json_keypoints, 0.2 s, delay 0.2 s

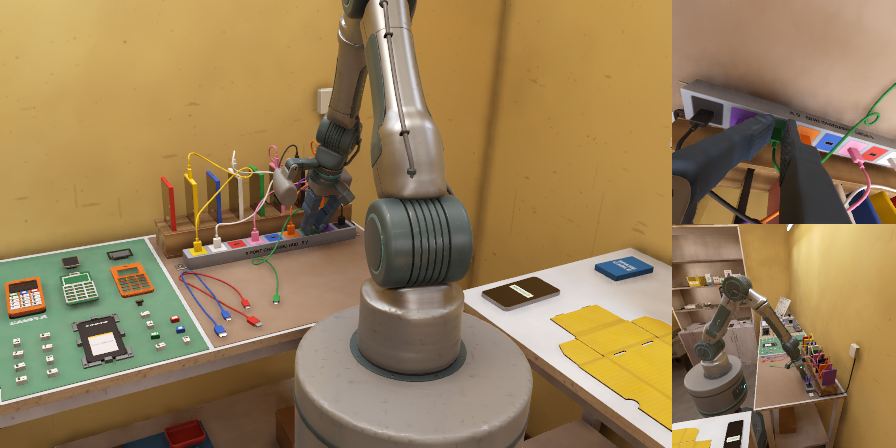R 571 108 49, 25 23 -94, -43 90 10, 13. Base. Camera -764 212 622, 91 -11 -39, -11 -99 3
{"arm": {"points": [540.9, 80.9, 161.9, 578.1, 93.0, 47.3, 563.7, 122.9, 50.6]}, "base": [0.0, 0.0, 0.000]}

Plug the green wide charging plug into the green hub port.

{"arm": {"points": [541.7, 82.2, 160.7, 582.1, 87.3, 45.2, 561.1, 131.0, 50.1]}, "base": [-0.2, 0.1, 0.000]}
